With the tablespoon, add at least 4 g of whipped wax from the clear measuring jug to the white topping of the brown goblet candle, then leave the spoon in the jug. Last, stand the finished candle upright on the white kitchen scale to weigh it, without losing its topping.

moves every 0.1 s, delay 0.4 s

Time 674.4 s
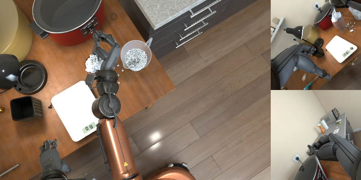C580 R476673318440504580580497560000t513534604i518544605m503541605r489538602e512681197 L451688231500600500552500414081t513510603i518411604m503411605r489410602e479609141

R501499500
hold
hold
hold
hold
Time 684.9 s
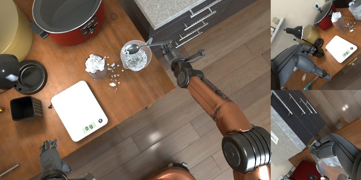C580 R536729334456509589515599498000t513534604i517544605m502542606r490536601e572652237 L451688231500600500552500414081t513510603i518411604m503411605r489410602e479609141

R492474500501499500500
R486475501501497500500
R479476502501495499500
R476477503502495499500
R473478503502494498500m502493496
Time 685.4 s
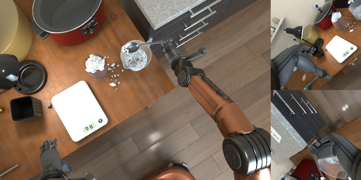C580 R535723334455508589516599499000t513534604i517544605m502542606r490536601e570648235 L451688230500600500552500414081t513510603i518411604m503411605r489410602e479609141

R473478503502494497500
R475476503504492494500
R478475504506491490500m501491495
R480476504506491488500
R480478503506491487500m500490494r501496498
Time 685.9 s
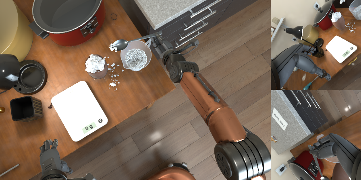C580 R521710335447507584519598503000t513534604i517544605m503542606r490536601e562645232 L451688231500600500552500414081t513510603i518411604m503411605r489410602e479609141

R483479502507492487500m500489493
R485480500507495487500t500524488m499488492
R488480497507497488500
R489481495508499488500m500491495
R491481495508500488500
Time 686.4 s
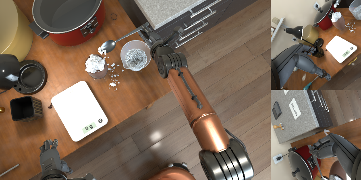C580 R510699337435511575538591519000t513534604i517544605m506542605r490535600e553646228 L451688231500600500552500414081t513510603i518411604m503411605r489410602e479609141

R490482494507500488500
R490484494507500489500m499488492
R491487495506500491500m499487491
R495492497503500495500
Rm500492495
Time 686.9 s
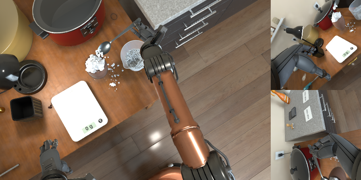C580 R504689335436516575557576532000t513534604i517544605m506542605r490535600e542645221 L451688231500600500552500414081t513510603i518411604m503411605r489410602e479609141

Rm501494497
Rm501496498
hold
Rm501494496
hold
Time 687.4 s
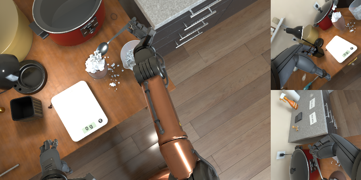C580 R502685334437518576563569536000t513534604i517544605m502541604r490534600e537645217 L451688231500600500552500414081t513510603i518411604m503411605r489410602e479609141

hold
hold
R497496497503500497500
R494492494505499493500
R491491492506499492500
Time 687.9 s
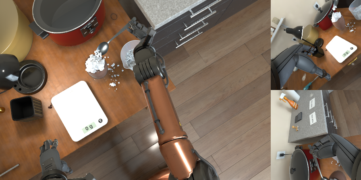C580 R502685334437517576563569536000t513534604i517544605m503542605r490535600e537645217 L451688231500600500552500414081t513510603i518411604m503411605r489410602e479609141

R491492493506499492500
R492492493506499492500
R492493492506499492500
R491493492506499492500
R491493493505499493500
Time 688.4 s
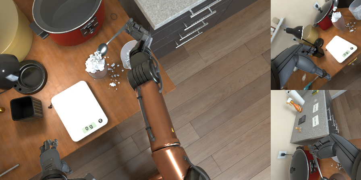C580 R499682331438518577569558542000t513534604i517544605m503542605r490535600e532646213 L451688230500600500552500414081t513510603i518411604m503411605r489410602e479609141

R491493494505499493500e492503493
R491493494505499493500e491505493
R490493494505499493500e491507492
R489493494505499493500
R490494494505500493500
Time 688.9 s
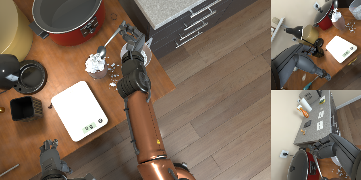C580 R494679328439519577575544549000t513534604i517544605m503542605r490535600e526648208 L451688231500600500552500414081t513510603i518411604m503411605r489410602e479609141

R490494493505500493500
R491494493505499494500
R492495493505499494500
R492496493504500494500e491511492
R491495494504501494500e492513493
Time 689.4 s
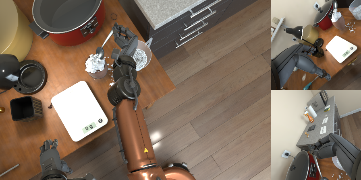C580 R489676324441520578580529553000t513534604i517544605m503542605r490535600e522652203 L451688231500600500552500414081t513510603i518411604m503411605r489410602e479609141

R491495494505500494500
R491496493505500493500
R491496493504500494500
R491496493504500494500
R491497493505500494500
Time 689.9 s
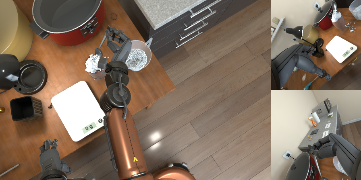C580 R484673321443520579582515555000t513534604i517544605m503541605r490535600e517657199 L451688231500600500552500414081t513510603i518411604m503411605r489410602e479609141

R491497493505500494500
R491497493504500494500
R491498493504500494500
hold
R498499499501500499500
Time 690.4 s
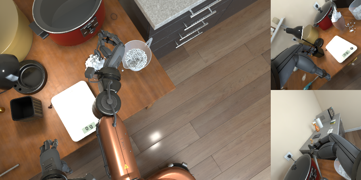C580 R479671318445520581583500556000t513534604i517544605m503541605r490535600e514663196 L451688231500600500552500414081t513510603i518411604m503411605r489410602e479609141

R500499500
hold
hold
Rt499524488m501494497
hold
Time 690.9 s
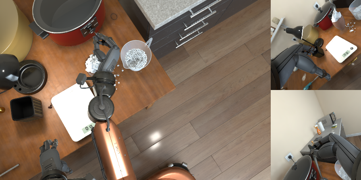C580 R476671315446520582582492556000t513534604i517544605m503541605r490535600e512666194 L451688231500600500552500414081t513510603i518411604m503411605r489410602e479609141

hold
hold
hold
hold
hold
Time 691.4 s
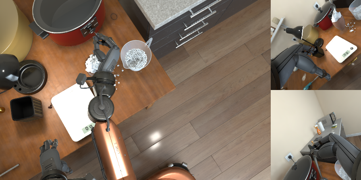C580 R476671315446520582582492556000t513534604i517544605m502541605r490535600e512666194 L451688231500600500552500414081t513510603i518411604m503411605r489410602e479609141

hold
hold
hold
hold
hold
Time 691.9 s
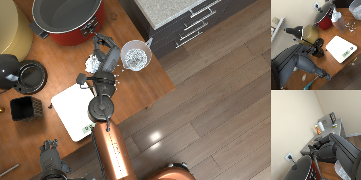C580 R476671315446520582582492556000t513534604i517544605m502541605r490535600e512666194 L451688231500600500552500414081t513510603i518411604m503411605r489410602e479609141

hold
hold
hold
hold
hold
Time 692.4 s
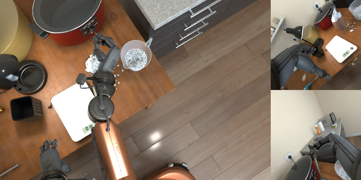C580 R476671315446520582582492556000t513534604i517544605m502541605r490535600e512666194 L451688231500600500552500414081t513510603i518411604m503411605r489410602e479609141

hold
hold
hold
hold
hold
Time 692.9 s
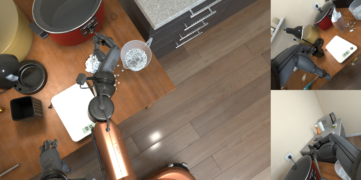C580 R476671315446520582582492556000t513534604i517544605m502541605r490535600e512666194 L451688231500600500552500414081t513510603i518411604m503411605r489410602e479609141

hold
hold
hold
hold
hold
